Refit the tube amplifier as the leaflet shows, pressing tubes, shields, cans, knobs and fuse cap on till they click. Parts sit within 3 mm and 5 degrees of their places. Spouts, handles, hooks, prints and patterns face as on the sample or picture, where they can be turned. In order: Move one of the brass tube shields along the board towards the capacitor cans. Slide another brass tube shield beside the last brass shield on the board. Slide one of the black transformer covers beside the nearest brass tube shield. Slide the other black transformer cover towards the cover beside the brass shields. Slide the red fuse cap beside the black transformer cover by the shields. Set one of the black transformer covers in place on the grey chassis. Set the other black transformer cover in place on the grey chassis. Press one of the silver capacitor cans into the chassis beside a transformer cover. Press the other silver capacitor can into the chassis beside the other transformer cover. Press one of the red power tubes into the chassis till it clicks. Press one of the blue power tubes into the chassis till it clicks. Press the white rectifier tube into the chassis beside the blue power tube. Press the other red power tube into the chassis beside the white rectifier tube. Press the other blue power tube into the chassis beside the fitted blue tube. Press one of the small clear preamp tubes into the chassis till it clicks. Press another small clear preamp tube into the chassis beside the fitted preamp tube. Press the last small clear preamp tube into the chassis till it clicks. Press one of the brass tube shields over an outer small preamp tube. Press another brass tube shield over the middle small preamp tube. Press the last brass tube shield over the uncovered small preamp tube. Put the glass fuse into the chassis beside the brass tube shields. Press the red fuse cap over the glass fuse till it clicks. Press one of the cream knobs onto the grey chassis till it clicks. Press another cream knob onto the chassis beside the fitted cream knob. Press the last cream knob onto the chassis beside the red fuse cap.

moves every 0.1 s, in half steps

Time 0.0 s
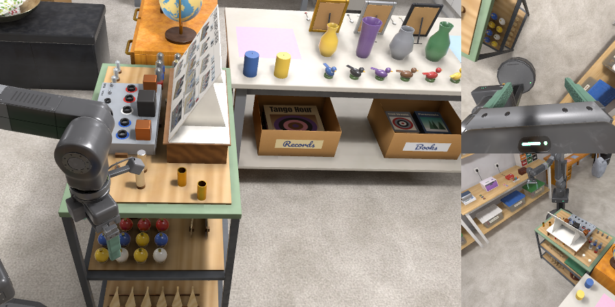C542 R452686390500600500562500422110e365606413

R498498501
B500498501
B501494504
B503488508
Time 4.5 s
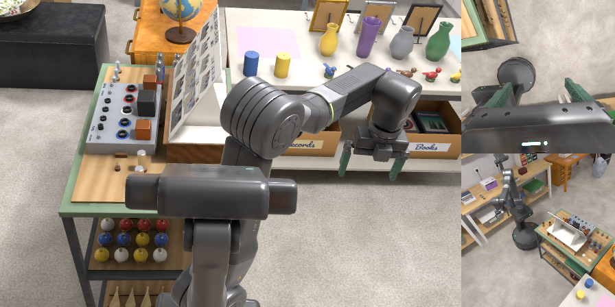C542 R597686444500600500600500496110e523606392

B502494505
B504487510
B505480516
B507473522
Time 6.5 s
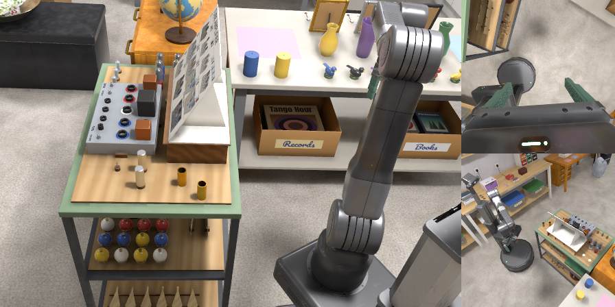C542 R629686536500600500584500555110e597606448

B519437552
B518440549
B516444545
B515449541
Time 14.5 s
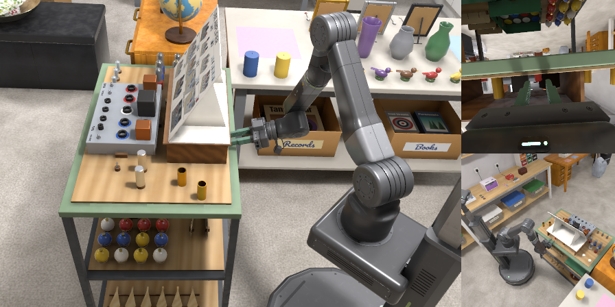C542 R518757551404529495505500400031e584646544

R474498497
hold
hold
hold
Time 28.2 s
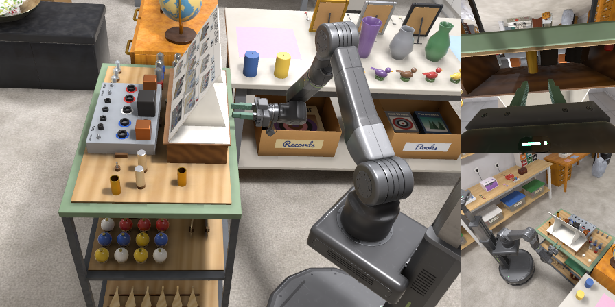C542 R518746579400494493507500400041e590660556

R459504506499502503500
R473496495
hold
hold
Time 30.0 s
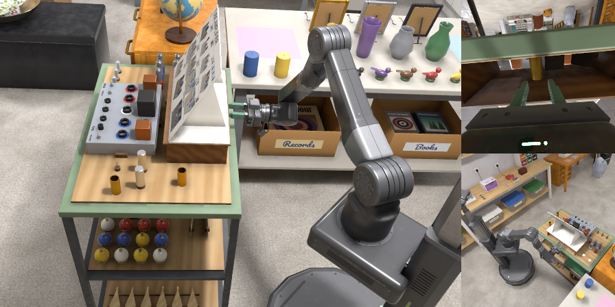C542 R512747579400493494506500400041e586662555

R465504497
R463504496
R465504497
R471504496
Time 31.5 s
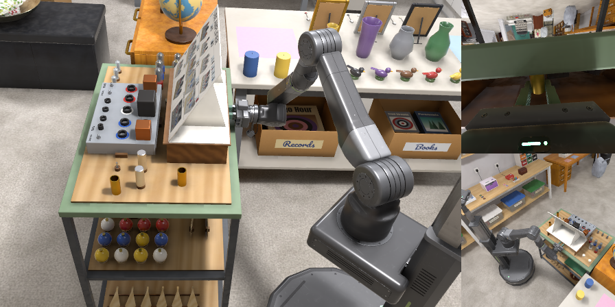C542 R502749579400493494506500400027e579665554

R517494499
R536492501
R552490502
R557492499
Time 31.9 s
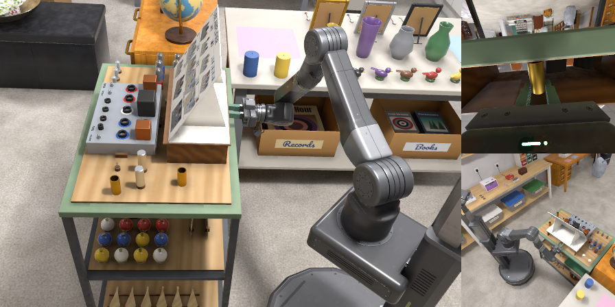C542 R510747580400493494506500400027e584663555

R566494490
R571498473
R560498440
R540496408
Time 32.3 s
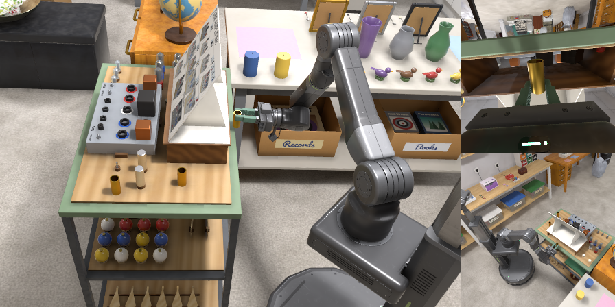C542 R523747571400493495506500400027e592660556

R528496391
R526498388
R526498388
R526496388
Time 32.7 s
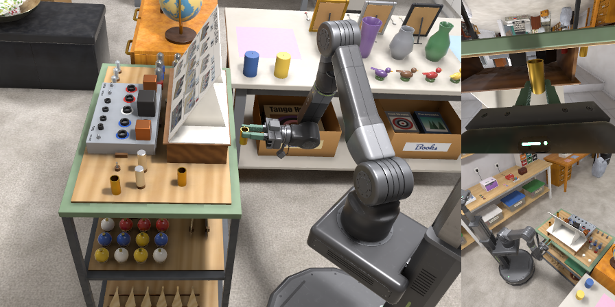C542 R528747551400493495505500400027e591656554

R526496388
R523498389
R511500388
R498498388
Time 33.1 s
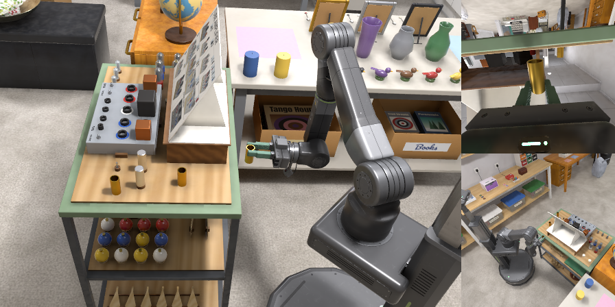C542 R533746525400493495505500400027e588659555

R475498392
R454498403
R433498415
R417498429
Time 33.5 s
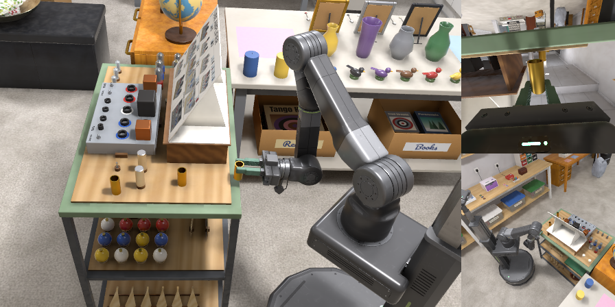C542 R521746506400493494506500400027e568665548

R408498437
R404496444
R403496446
R403498449
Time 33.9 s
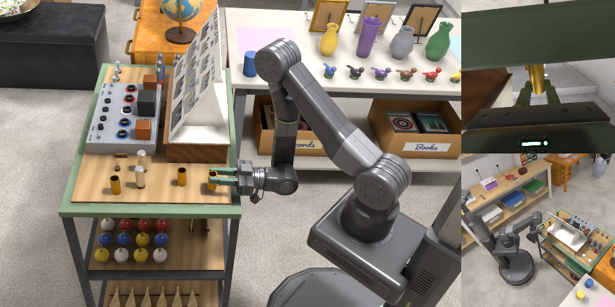C542 R501746494400493494506500400027e546662527

R409498453
R421496460
R447500472
R471506485
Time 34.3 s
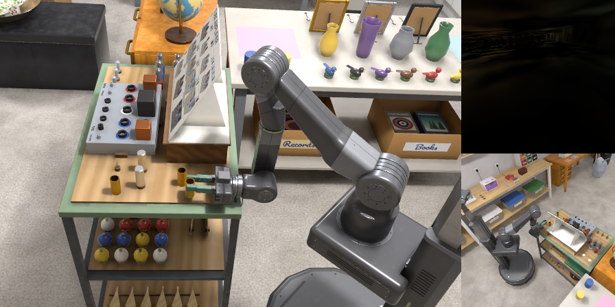C542 R486746486400493494506500400027e537659510

R489512496
R498516501
hold
R502502499
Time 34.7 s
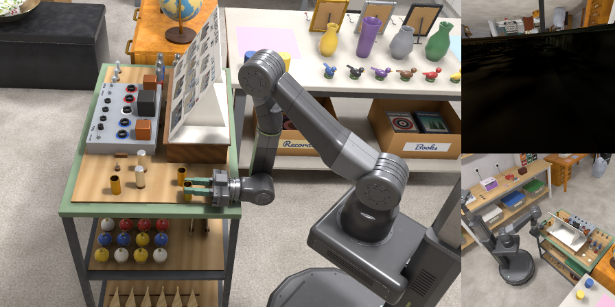C542 R485749486400493494506500400027e535662510

hold
hold
hold
hold
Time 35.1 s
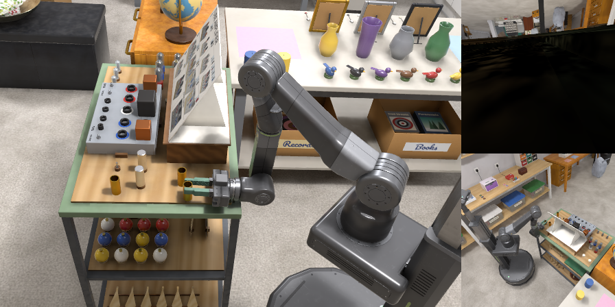C542 R485749486400493494506500400027e535662510

R503500501
hold
R504500503
hold
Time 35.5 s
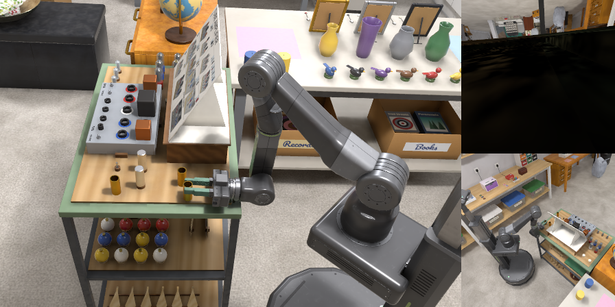C542 R485749486400493494506500400027e535662510

hold
R503500501
R502498499500500500500
hold
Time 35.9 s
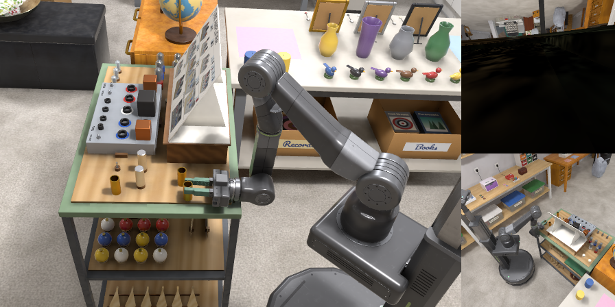C542 R485749486400493495506500400027e535662509

hold
hold
R503498501500500500513
hold
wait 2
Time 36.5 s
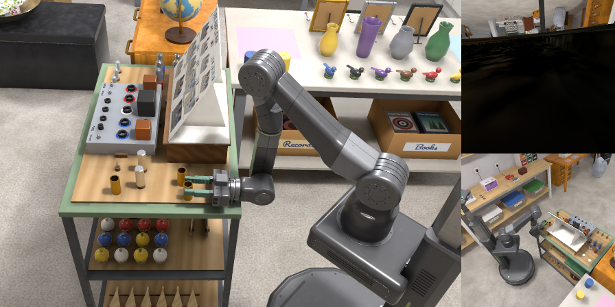C542 R485749486400493494506499400040e535662510

hold
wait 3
R521492501
R540486505
R560482514
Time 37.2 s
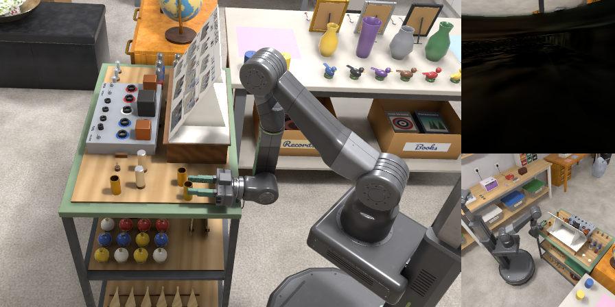C542 R489748486400494494506499400040e536661512

R573484523
R585490539
R591498552502500499532
R594500557
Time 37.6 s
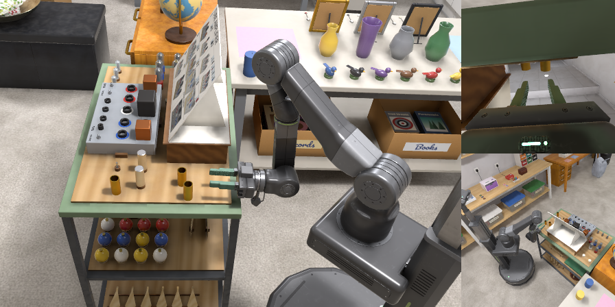C542 R506746494400494495505500400040e547662528

R594500557499500498500
R589502562499500498500
R585502566
R575502577501498497500
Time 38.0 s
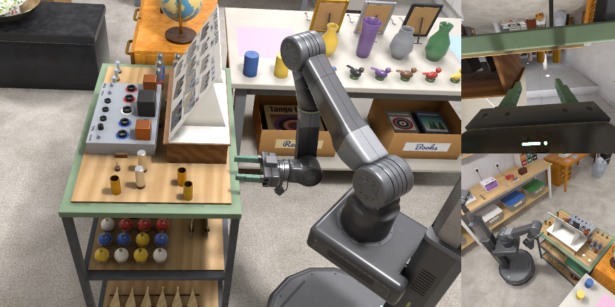C542 R523746505400495495505500400069e569664548

R560502589
R538502599501500497500
R519502604
R502502606501500497500
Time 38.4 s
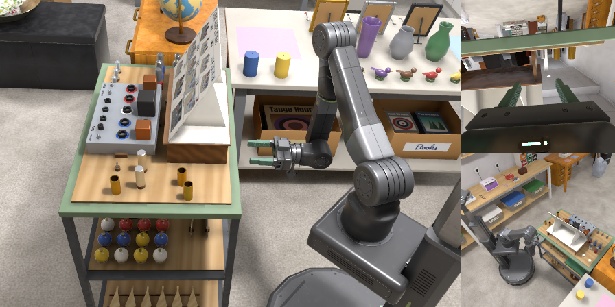C542 R534747528400497494506500400072e590657554

R490502604501500497500
R484500605501502497500
R481500604501502497500
R482500602
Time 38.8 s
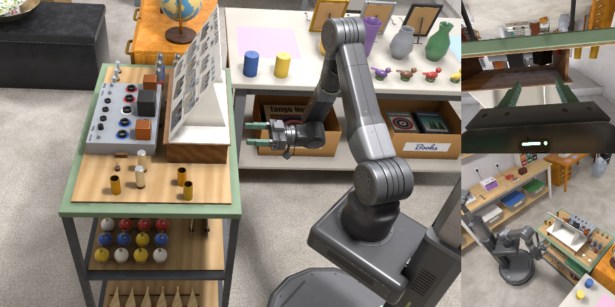C542 R531747551400498494506500400072e594653553

R482502593501500497500
R485500571
R491500546499502498500
R496500524
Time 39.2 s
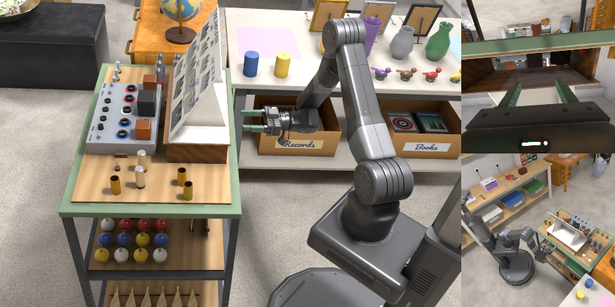C542 R529747566400500493507500400072e595654554

hold
hold
hold
hold
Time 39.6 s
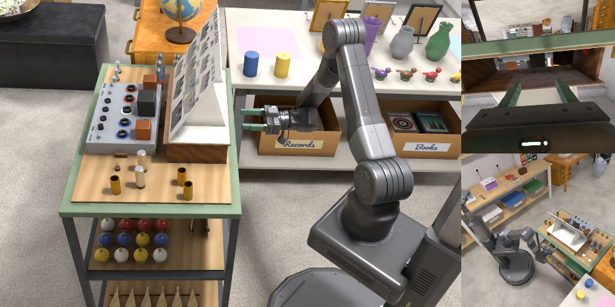C542 R528748568400500494506500400072e595655554

R500498496
R499498494
hold
R498498496
hold
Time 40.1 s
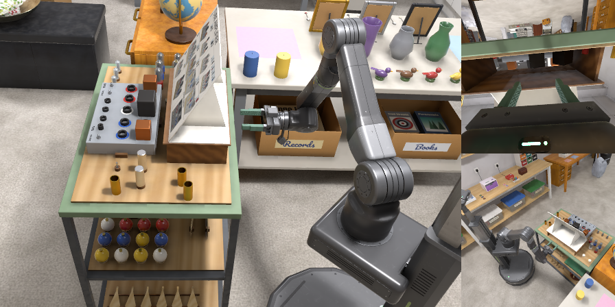C542 R528747568400500494506499400072e595655554

hold
R501498497
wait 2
R483498497502500499503
R463498496
R443498496
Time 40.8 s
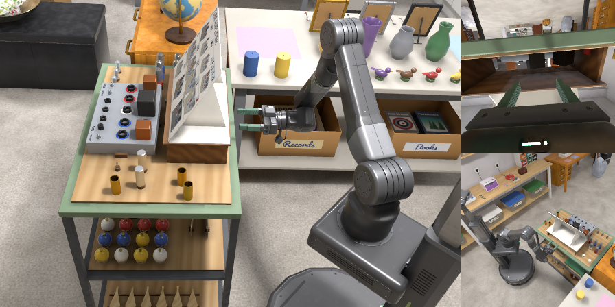C542 R526747568400500494506500400074e592654553

R435500498
R429500496
R429498496
R429498496
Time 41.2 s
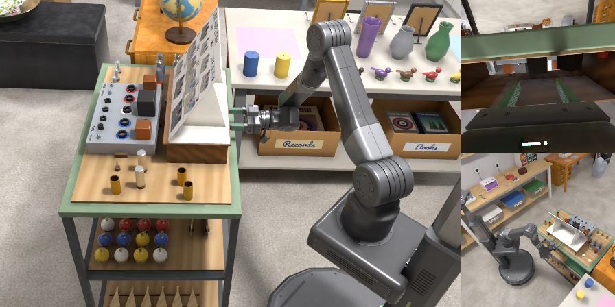C542 R510747567400500494506500400075e582656550

R431498495
R438500496
R447502496
R454504496
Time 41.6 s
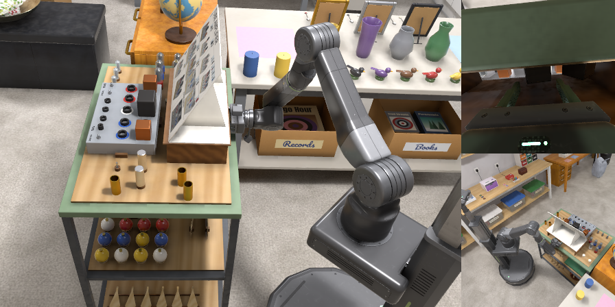C542 R496748567400500494506500400075e574658547

R455502495
R461502497
R465504497
R481502498
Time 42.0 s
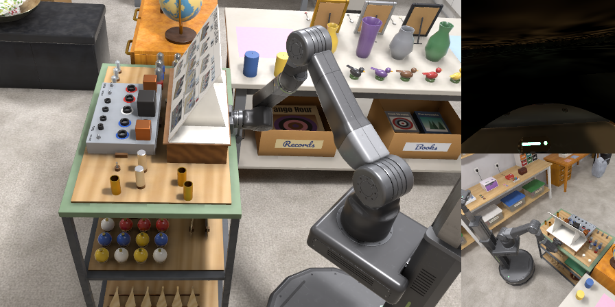C542 R487749566400500494506500400075e569660546

R494500496
hold
R502498499500500500467
hold
hold
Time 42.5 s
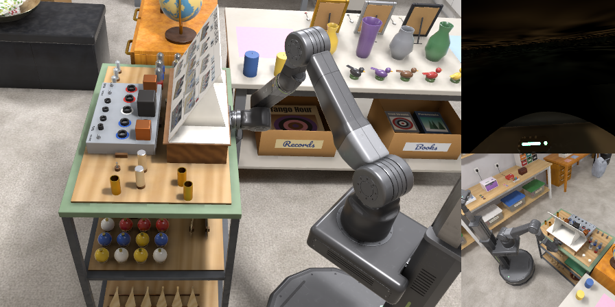C542 R486749566400500494506500400075e568660546

hold
hold
hold
hold
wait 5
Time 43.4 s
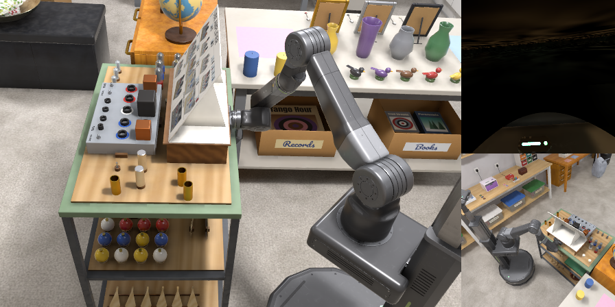C542 R487749566400500494506500400056e568660546

R518498500
R538494502
R552492502
R555490500
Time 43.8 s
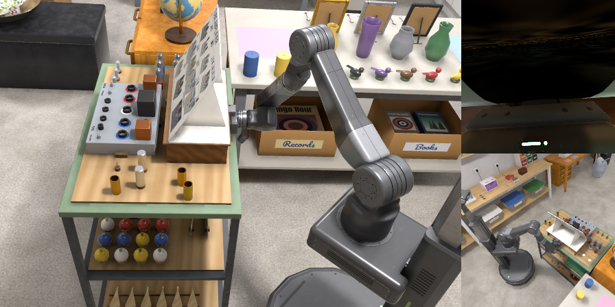C542 R493748567400500495505500400056e572658547

R563494501
R574494502
R583496502
R590496503
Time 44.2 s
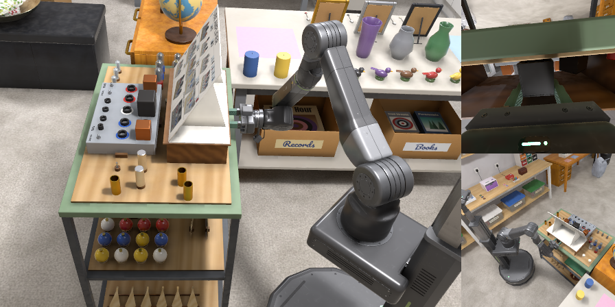C542 R508747568400500495505500400056e582656550

R591498501
R588498494
R572498461
R553498426
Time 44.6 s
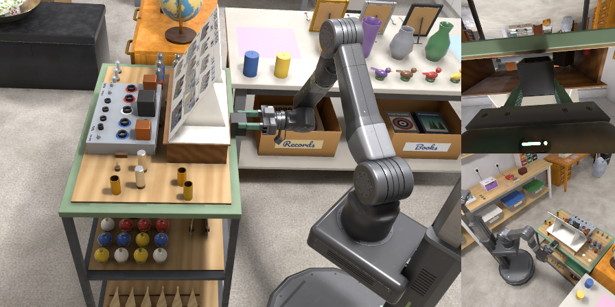C542 R527747565400500495505500400056e593654553

R532498400
R523496389
R519496387
R519496387
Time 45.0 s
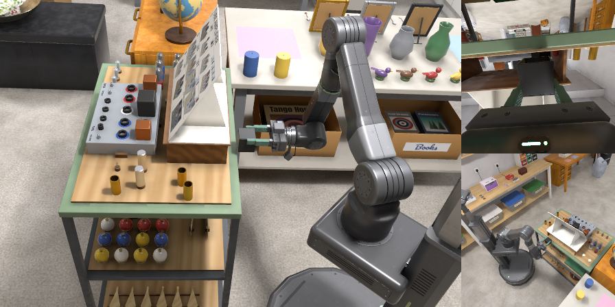C542 R533747543400501495505500400056e594652552

R512496386
R500498385
R482498387
R464498393
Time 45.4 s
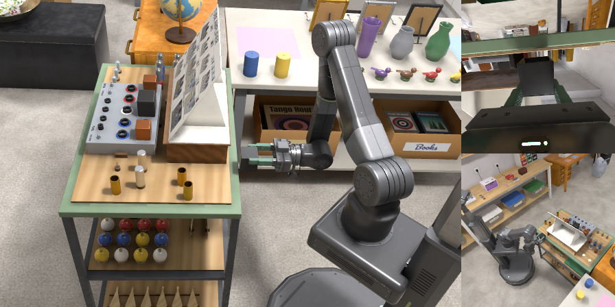C542 R534747522400501495505500400056e585657552

R445496402
R428496415
R416498425
R411498434
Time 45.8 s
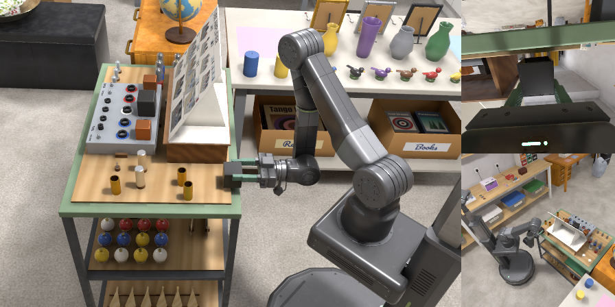C542 R518746501400501494506500400056e560660540

R414496441
R423496450
R446502466
R469506482
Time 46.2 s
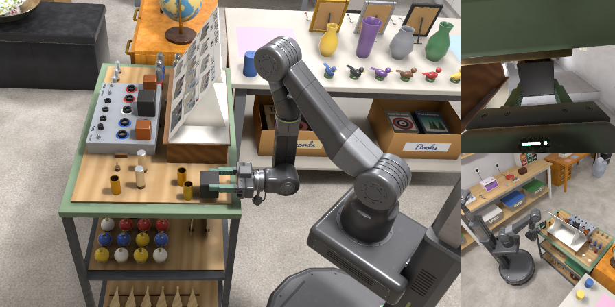C542 R502746490400501494506500400056e545658521

R488510493
R496514497
R503510501
hold
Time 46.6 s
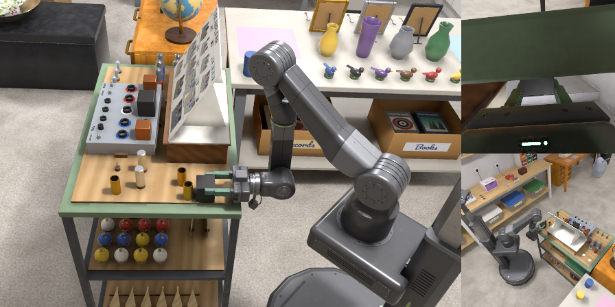C542 R500749490400500494506500400056e542661520

hold
R502498499500500500500
hold
hold
hold
R502498499500500500512
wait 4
